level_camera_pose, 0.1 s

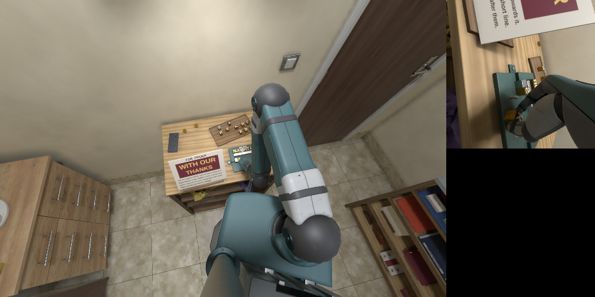R 136 919 357, 33 91 27, -66 2 75, 4, tips 15 33 124, 16 59 125, 6 44 70. Base. Head 14 63. Camera 950, 0 89 45, 100 0 0
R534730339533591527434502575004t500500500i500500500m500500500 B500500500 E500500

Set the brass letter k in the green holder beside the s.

R534730339525596514448502585000t501509498i501491497m500500498 E499500
